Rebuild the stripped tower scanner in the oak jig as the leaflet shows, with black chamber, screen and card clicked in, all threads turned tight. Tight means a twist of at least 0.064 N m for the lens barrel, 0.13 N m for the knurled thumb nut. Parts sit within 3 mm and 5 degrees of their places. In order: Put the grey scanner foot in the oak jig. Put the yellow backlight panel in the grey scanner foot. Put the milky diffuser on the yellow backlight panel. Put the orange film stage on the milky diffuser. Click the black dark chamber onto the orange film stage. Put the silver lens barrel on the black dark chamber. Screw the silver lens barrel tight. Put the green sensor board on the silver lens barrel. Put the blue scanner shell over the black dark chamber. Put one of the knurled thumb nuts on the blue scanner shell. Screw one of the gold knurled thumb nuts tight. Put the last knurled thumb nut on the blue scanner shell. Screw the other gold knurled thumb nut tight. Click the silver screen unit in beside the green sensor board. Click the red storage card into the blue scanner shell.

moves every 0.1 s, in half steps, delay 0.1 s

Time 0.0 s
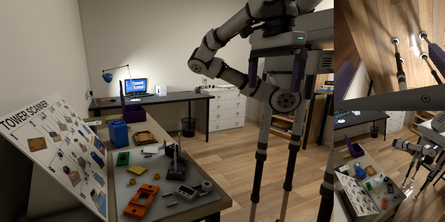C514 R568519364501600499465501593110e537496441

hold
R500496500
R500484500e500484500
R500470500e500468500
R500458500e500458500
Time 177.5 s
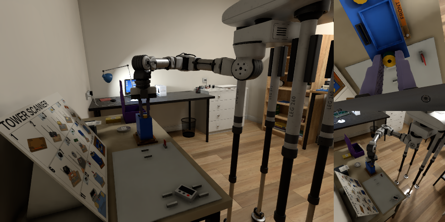C514 R473556440501600498600499500019e527496513

R498502501502604499500
R501500502502604501500
R501500502502606501500e502492501
R499500502500606500500
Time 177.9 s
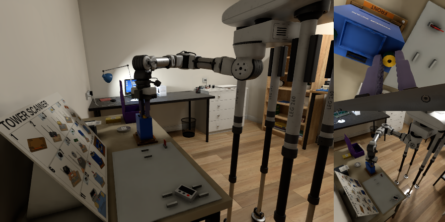C514 R473556440500600499578499437019e527493513

R498502501500606500500
R498502501502606501500
R498502501502606501500
R499500502502606499500
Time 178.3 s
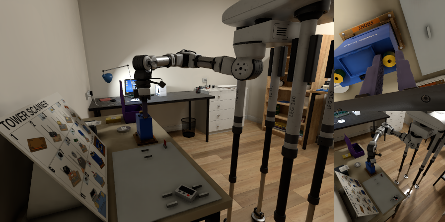C514 R473556440499600499510500400019e527491513

R499500502502606499500
R499502502502606501500
R499502502502606501500e498486494
R499502502502604499500
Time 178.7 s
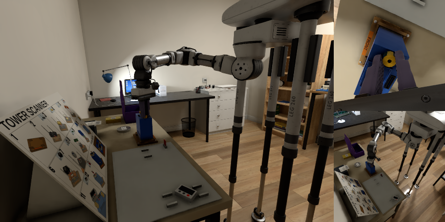C514 R473556440499600500429500430019e527487512

R499502502502604499500
R499502502502606499500
R499502502500606500500
R499502502500596500500
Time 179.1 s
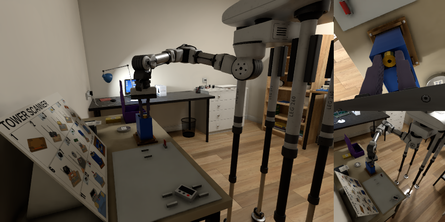C514 R473556440500600501400500491019e527484510

R499502502502562499500
R499502502502524499500
hold
hold
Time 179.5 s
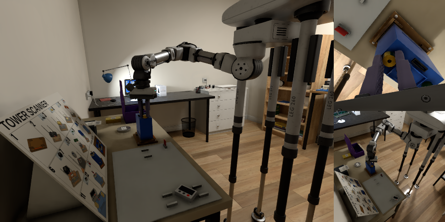C514 R473556440501600500404500528019e527481510

R499502502500500500510
R499502502500500500509
hold
hold
hold
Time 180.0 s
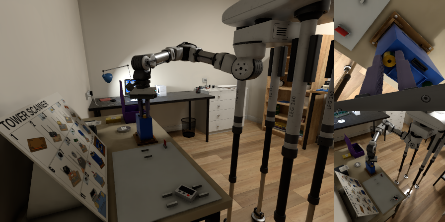C514 R473556440501600500404501529021e527481510

hold
R502500499500476500500
R502500499500434500500
R500500500501404502500e497524505
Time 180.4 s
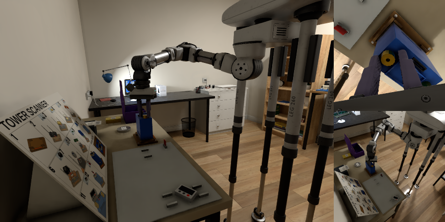C514 R473556440501600501402501522028e527481510

R500498500501396502500
R500498500500396500500
R500500500500396500500
R500500500500396500500
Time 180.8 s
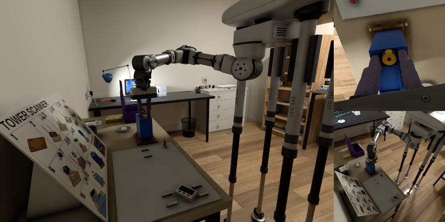C514 R473556440500600501413500450028e527486511

R500500500500394500500
R500500500500394500500
R501500502500396500500
R501500502500396500500
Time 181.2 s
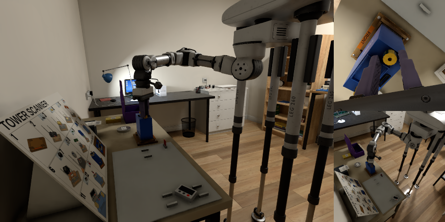C514 R473556440499600500474500403028e527489512

R500500500500396500500
R500500500501396502500
R500500500501394502500
R500500500500394500500
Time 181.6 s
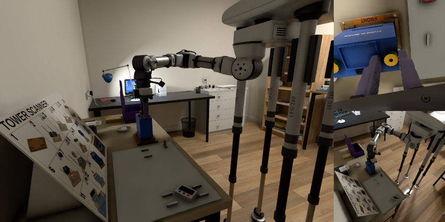C514 R473556440499600500549500413028e527492513

R500500500499396498500
R500500500500396500500
R500500500500394500500
R500500500500394500500
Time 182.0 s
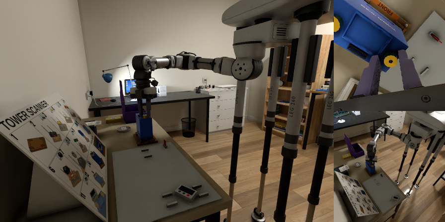C514 R473556441500600499596500473028e527494513

R498500501500396500500
R498500501500396500500
R499500498500396500500e495518497
R499500498500396500500
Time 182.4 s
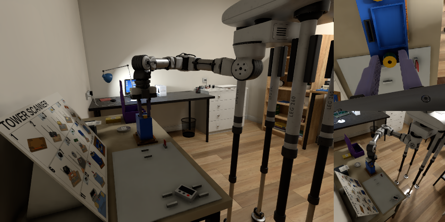C514 R473556441501600499587500549028e527497513

R500500500500396500500
R500500500500394500500
R500500500500394500500
R500500500500418500500
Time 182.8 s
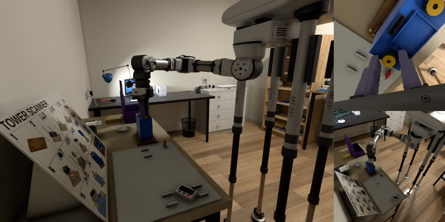C514 R473556440501600499527500596028e526499513

R500500500500460500500
hold
hold
R500502500500502500472
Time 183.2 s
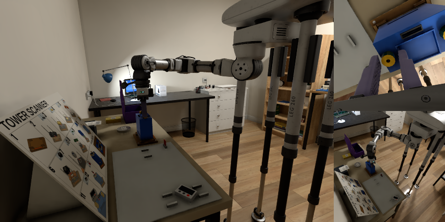C514 R473556440501600500490500599028e526500513

hold
R500500500
hold
hold
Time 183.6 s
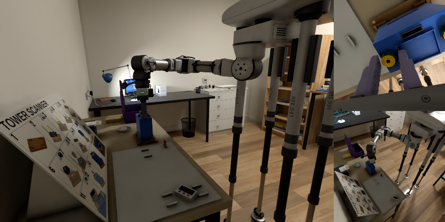C514 R473556440501600500490501600021e526500513

hold
R501500502500506500500
R501500502500544500500
R501500502500582500500
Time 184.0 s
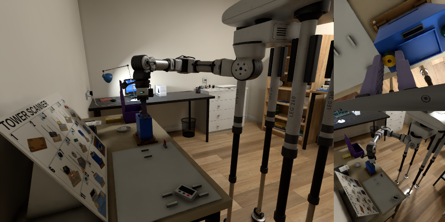C514 R473556440501600500492501600019e526500513

R501500502500600500500
R501500502500604500500
R501500502500606500500
R499500502500606500500e502494501
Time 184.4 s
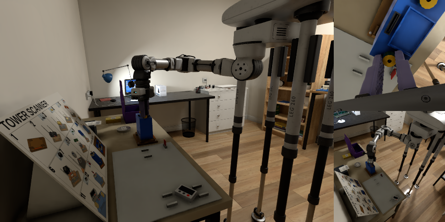C514 R473556440501600499557500582019e526498513

R498500501500604500500
R500500500500604500500
R500500500500606500500
R501500502500606500500e502494501
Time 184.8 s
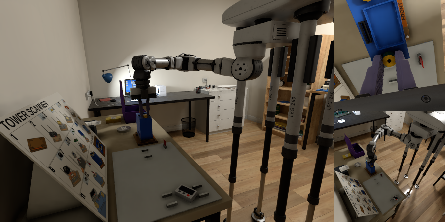C514 R473556440501600499598500518019e527496513

R501500502501604502500
R500500500502604501500
R498500501502606499500
R498500501500606500500
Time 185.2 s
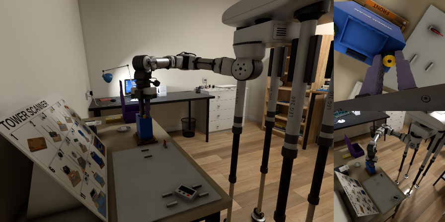C514 R473556440500600499582500443019e527494513

R501500502501604502500
R501500502502604501500e499490498
R498500501502606499500
R498500501502606499500
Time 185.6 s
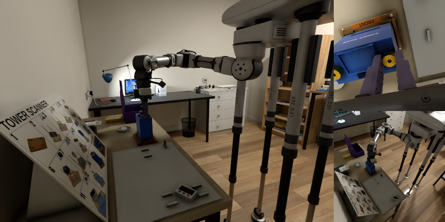C514 R473556440499600499509499400019e527491513

R499502502502604499500
R499502502502604499500
R499502502502606499500
R499502502502606499500
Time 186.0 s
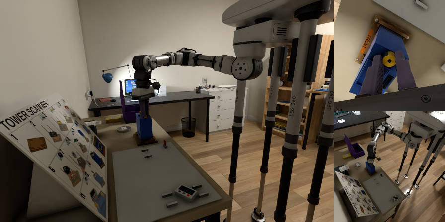C514 R473556440500600500444500417019e527488512

R499500502502604499500e501484496
R499500502502604499500
R501500502502604499500
R501500502500598500500
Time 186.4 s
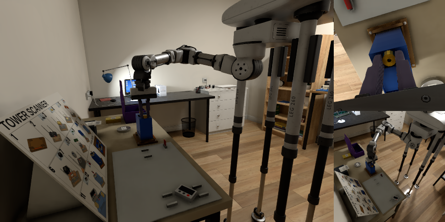C514 R473556440500600501401500490019e527483510

R500500500500564500500
R499500498500526500500
hold
hold
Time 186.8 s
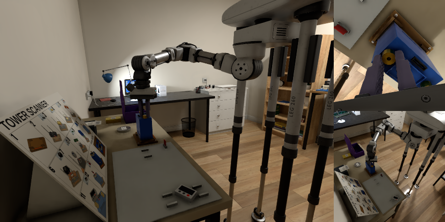C514 R473556440501600501404500527019e527481510

R500500500500500500530
hold
hold
hold
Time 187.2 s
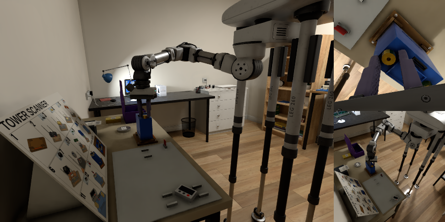C514 R473556440501600501404500528035e527481510

hold
hold
R499496498
R502478491500498500500e500498500
R508462481500492500500
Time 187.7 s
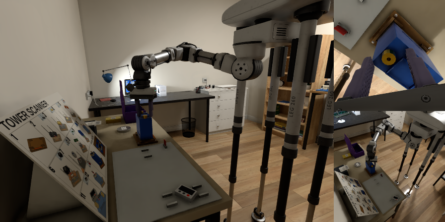C514 R473555440501600501404500528048e527481509

R521474453500480500500
R533496423500470500500
R539512405500464500500
R539516399500462500500
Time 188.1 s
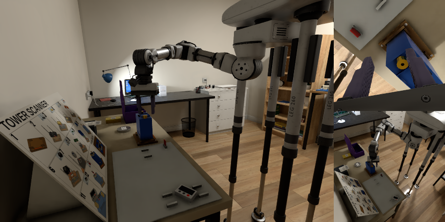C514 R477551430500600501401500515048e524480505

R541518398500460500500
R541520398500460500500
R541520398500460500500e456518427
R541518398500460500500e459520422
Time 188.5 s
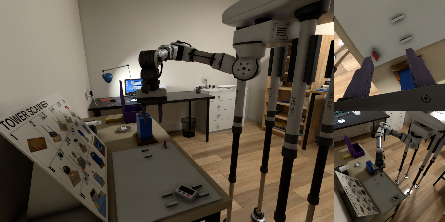C514 R487555405500600501402500481048e512483487

R541518398500460500500e462520417
R539518399500460500500
R539520399498460501500
R541520398498460501500
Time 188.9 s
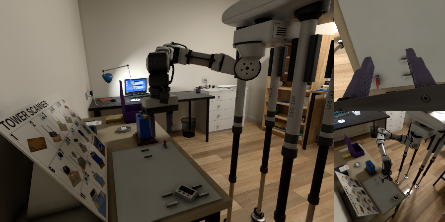C514 R494559386500600502410501456048e505486473

R541518398500460500500
R542518400500460500500
R538526407498464501500
R531534421498470501500
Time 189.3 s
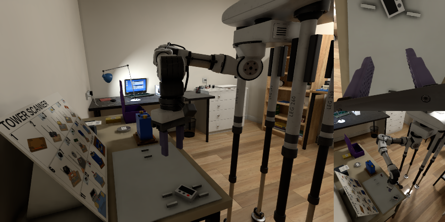C514 R503563363499600502428501431048e501489451

R518540452500480500500
R508540477
R502526493498498501500
R501510498
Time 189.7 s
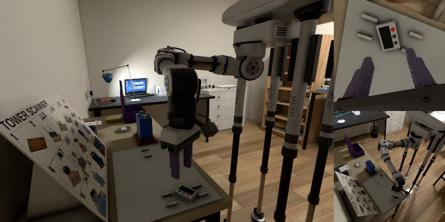C514 R507572352499600502439501421048e501495439

hold
hold
hold
R505512497
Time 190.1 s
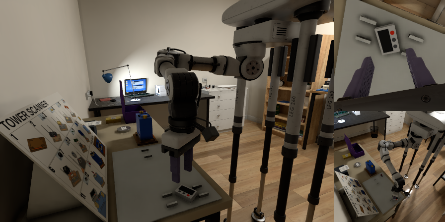C514 R508573351499600501440500420048e501495439

R512526491
R512540491
R507546494
R503540497
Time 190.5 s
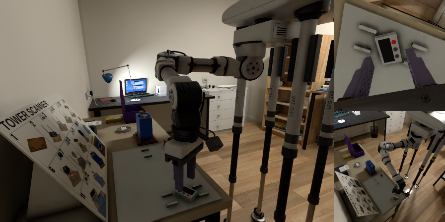C514 R510579350499600501440500420048e501498437

R502528499499500498500
R500516500
hold
R500502500
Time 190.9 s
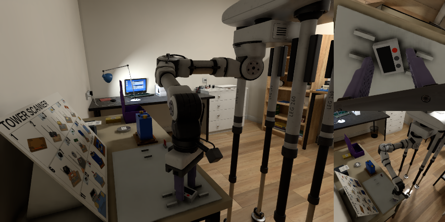C514 R510585350500600501440500420048e501502436

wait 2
R500500500500500500460
R500500500500500500460
R500500500500500500460
hold
R500500500500500500460
R500500500500500500466
